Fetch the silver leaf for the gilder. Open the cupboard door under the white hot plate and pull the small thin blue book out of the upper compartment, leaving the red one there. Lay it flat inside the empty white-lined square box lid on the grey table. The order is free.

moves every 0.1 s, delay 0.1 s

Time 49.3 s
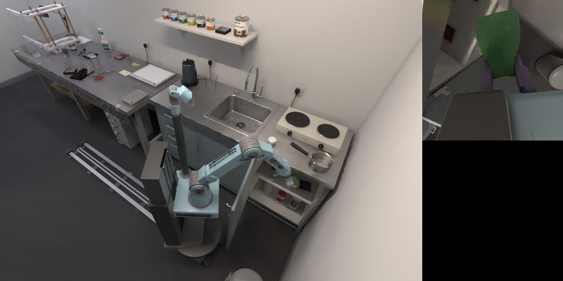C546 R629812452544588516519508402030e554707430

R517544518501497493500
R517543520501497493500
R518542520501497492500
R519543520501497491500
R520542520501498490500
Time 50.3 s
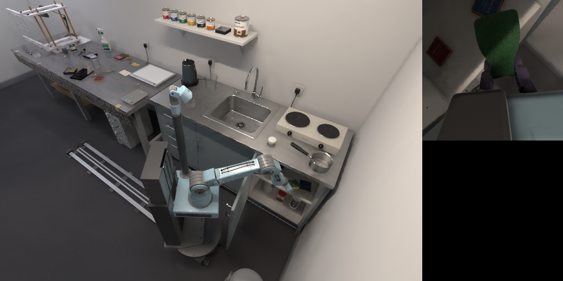C546 R649857472567570525532503405030e579755439

R515531515500498492500
R512522510500499494500
R508514507500499496500
R504506504
R501501502500500499500
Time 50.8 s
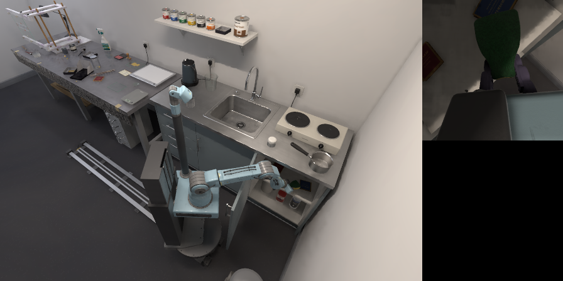C546 R656870479574562527534500406030e580770443

hold
hold
R507502501500500501500
R513506503500500503500
R519509505499500504500
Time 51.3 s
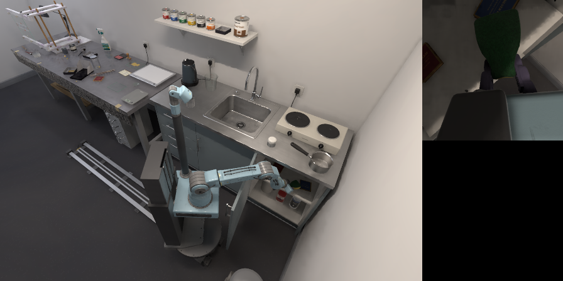C546 R658871480573563527534500406030e580773444

R523510506498500505500
R526511506498500505500
R524512506498500505500
R513512504498500504500
R502512502498500504500
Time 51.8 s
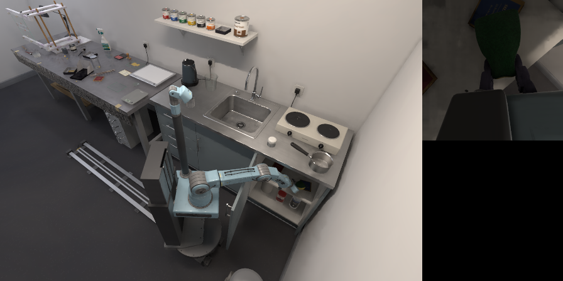C546 R670877483567570525535500406030e579788450

R497510499499500503500
R494509498499500502500
R494507498
R494506499500500501500
R493506498500500502500
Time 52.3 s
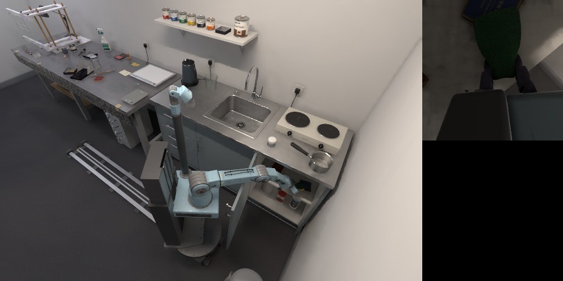C546 R668882483564573524535500406030e578790450

R492505498
R489504499500501501500
R486502500
R483501501500502500500
R483501502
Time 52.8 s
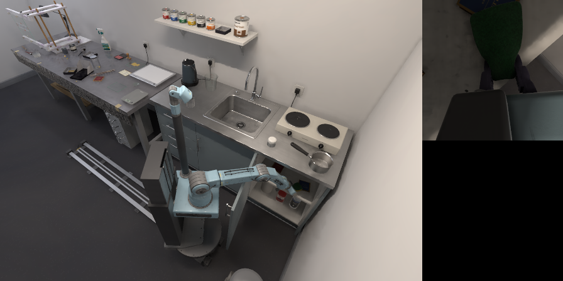C546 R662884482563574523533501406030e579785451

R483501502500502500500
R483500501500502501500
R483500501499502501500
R483500501499502500500
R483500502500502500500
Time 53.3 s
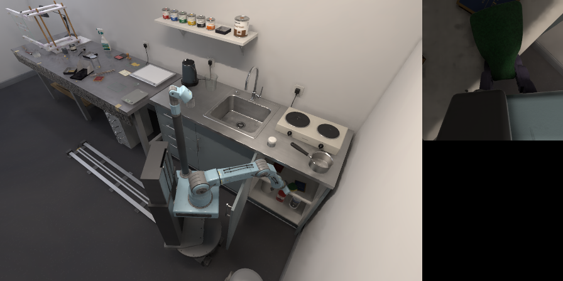C546 R652884483564574520530500404030e578778456

R483501501500502500500
R484501502500502500500
R484500502
R483500501500502501500
R484499501500502500500e499491500
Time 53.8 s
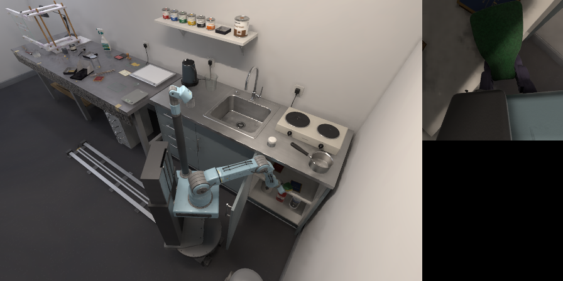C546 R643884483565574518526500403030e577773459

R488492501500501499500e500489499
R492485500501501498500e499484500
R494479500501500497500
R493476498501500496500
R489473496501500495500
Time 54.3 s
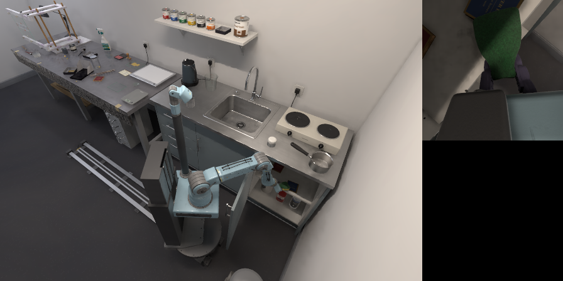C546 R637875483568571517524500403030e576764458

R485473496501500496500
R486478496501500497500
R490485498501500498500
R496493499
hold
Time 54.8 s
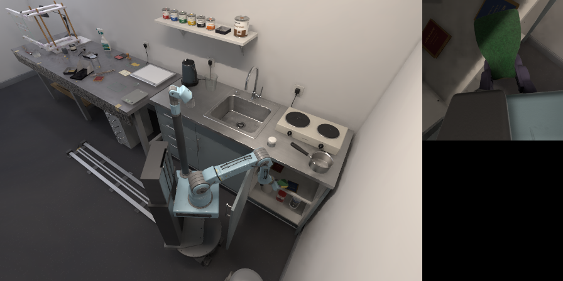C546 R631865481572567518524500403030e575753456

R500501500
hold
hold
hold
R495495499500500501500
R489489497499500502500
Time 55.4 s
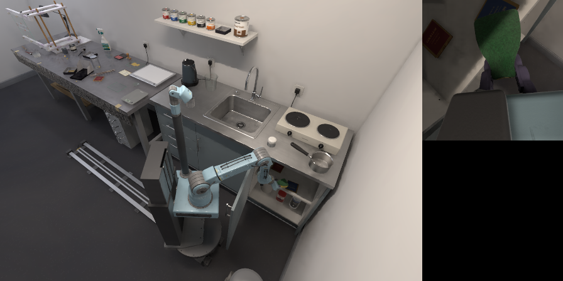C546 R630865481572567518524500403030e574752456

R484480493499501505500
R482473490500502507500
R485464485502502507500
R488459481503503508500
R491454477504503508500
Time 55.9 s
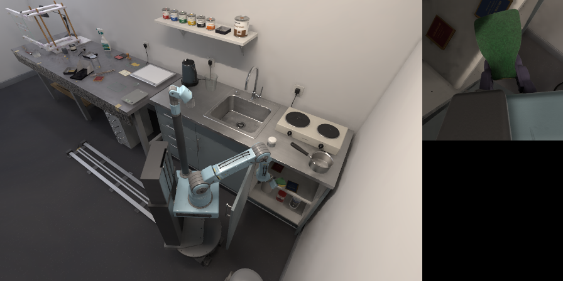C546 R622850476565574517521504402030e569733450

R492453478504503508500
R493453477505503508500
R493454477505503508500
R493453477504503508500
R494453478503503507500
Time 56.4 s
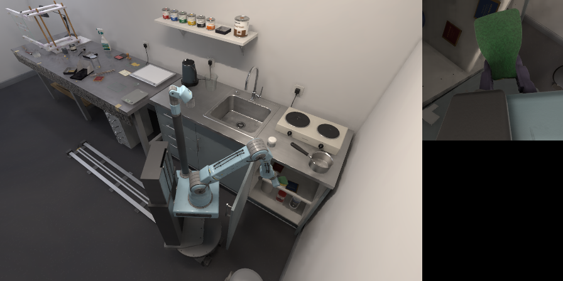C546 R618825463555581520514514402030e556709434

R494452477502503506500
R495452477501502506500
R496452478500502505500
R496452477499502504500
R497451477498503504500
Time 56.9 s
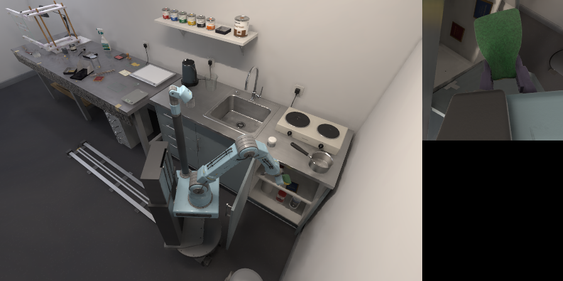C546 R614799451547586519507518402030e537693426

R498451477498502503500
R498452479497501503500
R499452478496502502500
R499452479495502501500
R499451478494501501500
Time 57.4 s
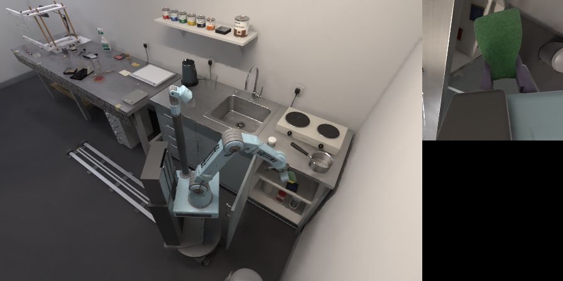C546 R613772439543589512502512401030e521683426

R499452478495501502500
R500453479495502502500
R500457480495502501500
R499463484496501501500
R500473488497500501500
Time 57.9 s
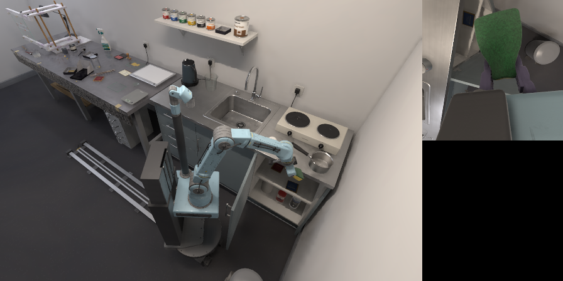C546 R612747427541591502499502400030e512680425

R501483492498500500500
R500492496
hold
hold
hold
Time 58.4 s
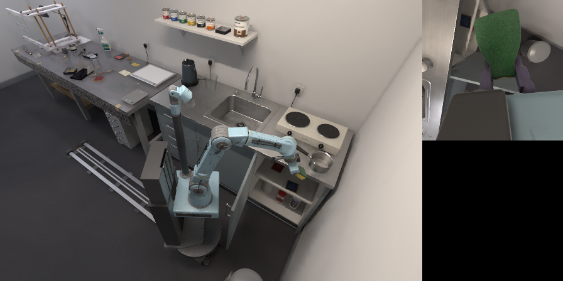C546 R612740424541591500499500400030e511680425

hold
B498501502
B494504505
B489507509
B485510512
B481513515
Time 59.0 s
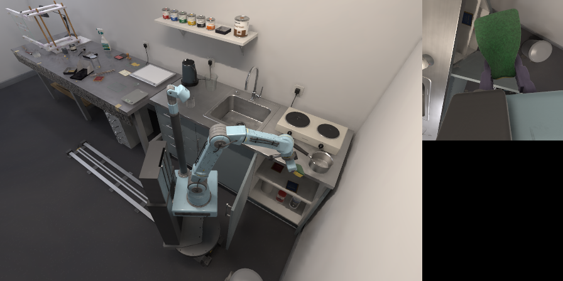C546 R608740431541591501502500400030e507680429

B476515519
B473519522
B470522525
B466525528
B464529531
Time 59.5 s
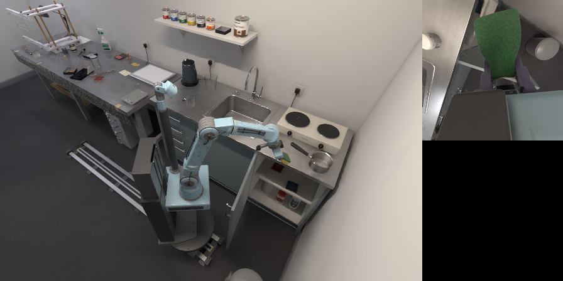C546 R592740455541591505511500401030e492680444

B461532533
B458536536
B457539538
B455543540
B454546541
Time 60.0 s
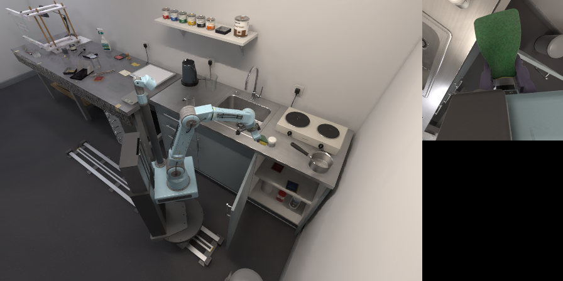C546 R560740497539591511526500403030e465680469

B454550542
B455553544
B455555545
B457558545
B459560545
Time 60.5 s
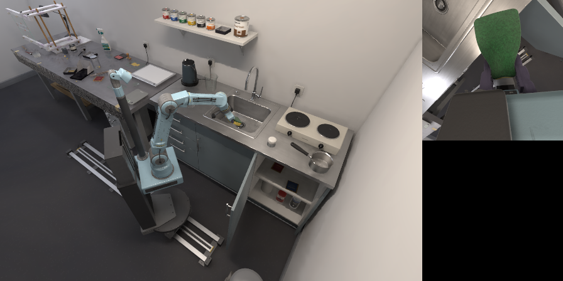C546 R519740544537591517542500409030e431680499

B460561546
B462562546
B465563545
B469563544
B472562543
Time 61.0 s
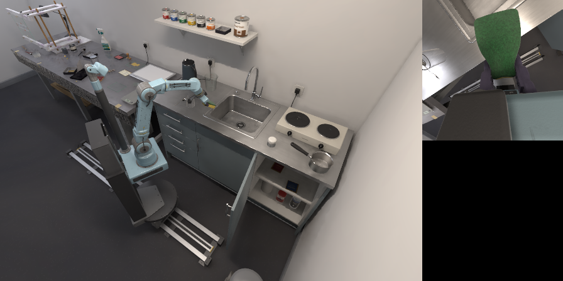C546 R479740585534591523556500417030e395680529

B474559541
B477558540
B481555538
B484552535
B486549533
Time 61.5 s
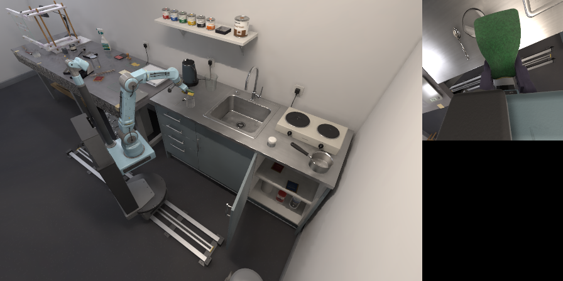C546 R438740622530591528567500426030e364680554

B488545531
B491541529
B493537526
B494533522
B495528519
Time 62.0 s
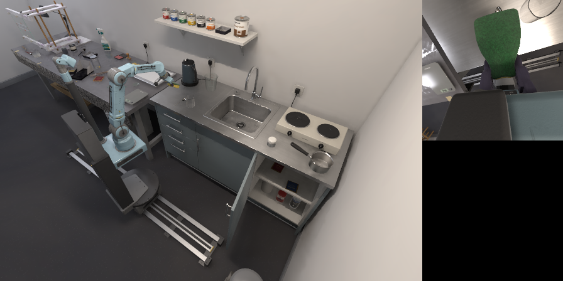C546 R406740647527591531575500434030e342680570

B497522515
B498517512
B498513509
B499508506
R501500500
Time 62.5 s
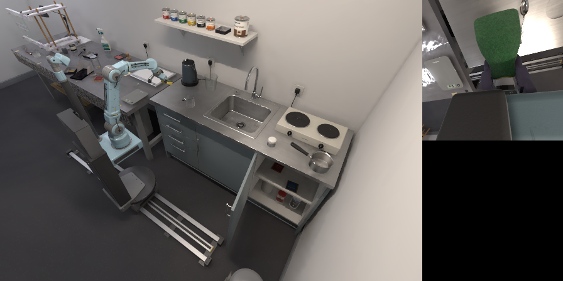C546 R396740655526591532578500437030e333680577

hold
hold
hold
R500501501
R499506503501501499500
R499513506503501498500
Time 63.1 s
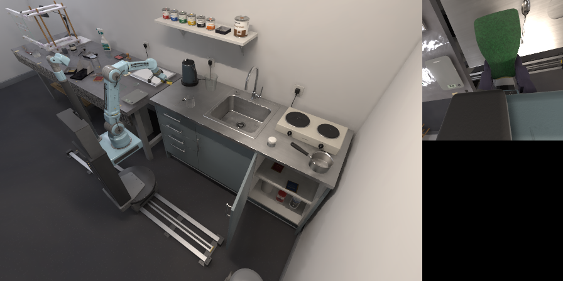C546 R397740655526591532578500437030e333680577

R498523510505502496500
R497533514506503494500
R495540519507503493500
R496545520508504492500
R496544520508504492500
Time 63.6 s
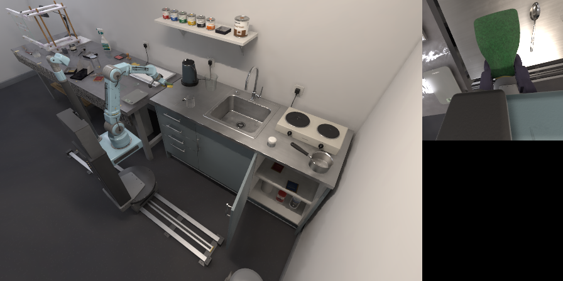C546 R395760664538583541574500433030e333682584

R495541518508503493500
R495539516507503494500
R497539515506503494500
R498534511504502495500
R500526506
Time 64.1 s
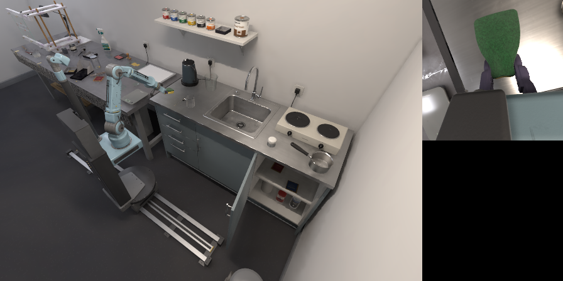C546 R393780672548574548570500429030e326690604

R502520502
R502517501500500500540
R500511502500500500540
R497505503500500500536
R495501505
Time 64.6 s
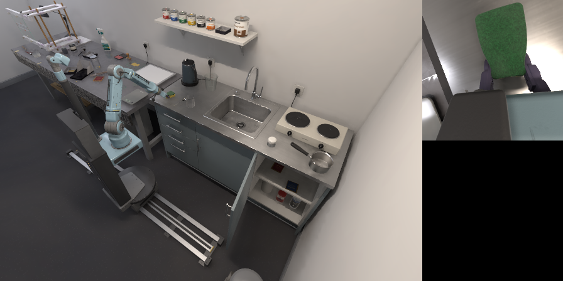C546 R393789674549573548570500429057e325694611

R494500506
R494500507
R494500506
R496500504
hold
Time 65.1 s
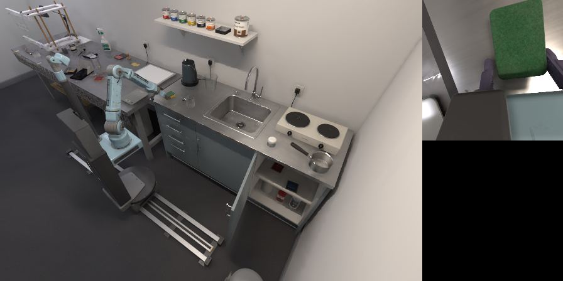C546 R390789677549573548570500429072e323695613

hold
R500499500
R499493499
R497485497
R496476495
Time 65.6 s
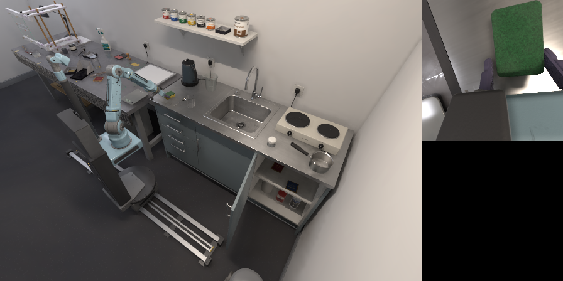C546 R389785676549573548570500429072e322693610

R496472494502502502500
R501475494505504507500
R507482494507506511500
R511487495508508513500
R510489496509508513500
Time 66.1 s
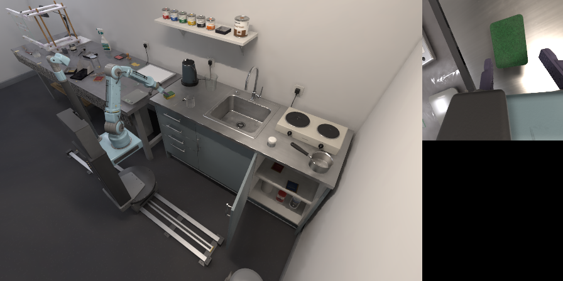C546 R391773673542575552560519423072e330686596

R510489495509508513500
R510486494508509513500
R509482492506510513500e513496480
R508479489504511514500e504495482
R505474486501512513500e495494485
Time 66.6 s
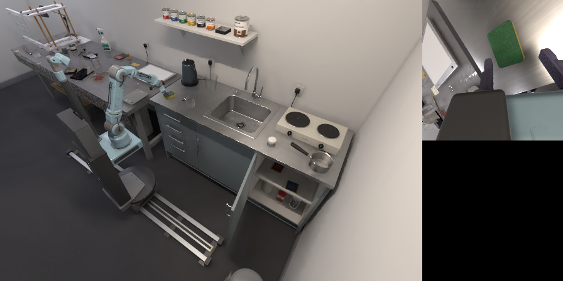C546 R396765669534577554540540417072e339684584

R503470484498513512500
R502467482496514511500
R501466481494514511500
R500467482493513509500
R500470484494511508500
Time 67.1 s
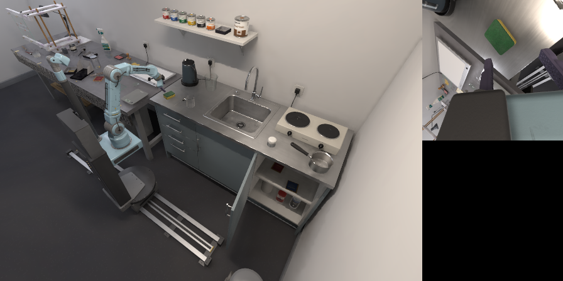C546 R397746659528588538506538408072e333681579

R500478487495509506500
R500486492496506504500
R500493496498503502500
hold
hold
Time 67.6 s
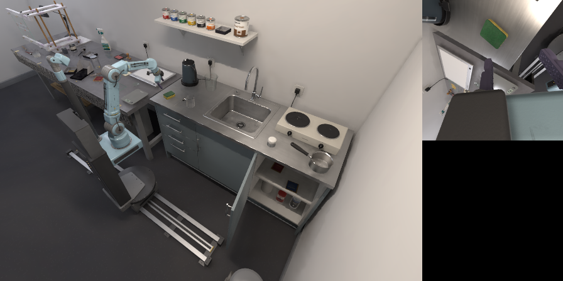C546 R397740655526591532497534406072e332680578

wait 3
B500498499
B501494496
B501489493
B501483489
B503478486
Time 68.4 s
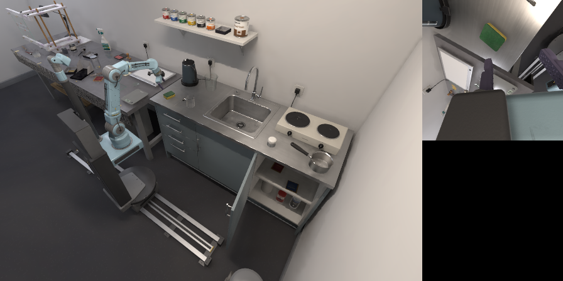C546 R402740651527591531495534406072e336680574

B504474483
B504470480
B505465477
B506460475
B508456472
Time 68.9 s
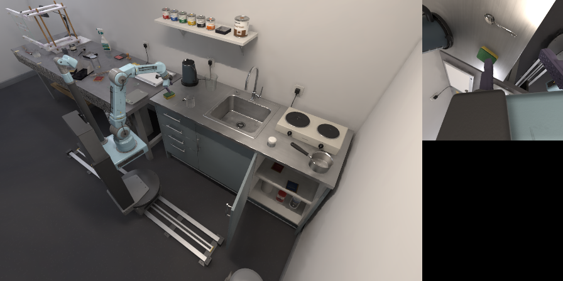C546 R423740635529591529489534406072e354680562

B510452469
B512448467
B514445465
B516442463
B519440462
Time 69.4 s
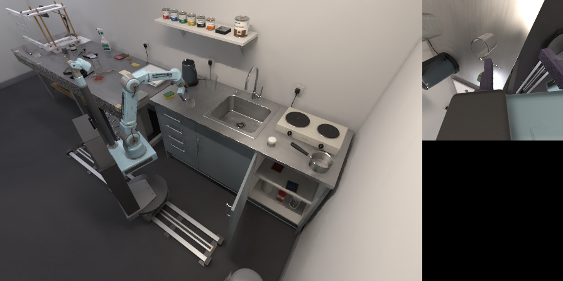C546 R463740600533591525476534409072e382680540

B522437460
B524436459
B526436458
B530435457
B533435457
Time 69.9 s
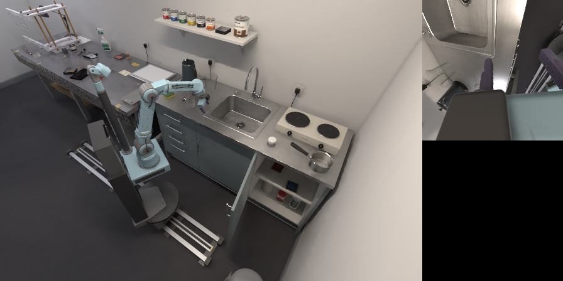C546 R502740563536591520463534413072e417680512

R500500501 B534434456
B536437457
B539439457
B540441458
B540444458
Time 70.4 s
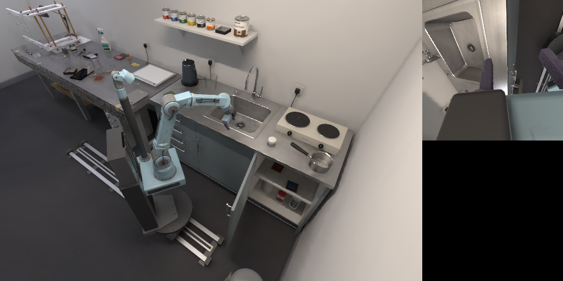C546 R549740513539591513448534422072e454680481

B541446459
B542450461
B541453462
B540456464
B539461466
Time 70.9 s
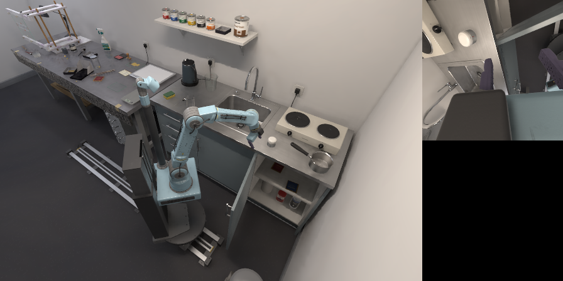C546 R581740474540591508438534429072e484680454

B538465468
B535468470
B533471473
B530475475
B527479478
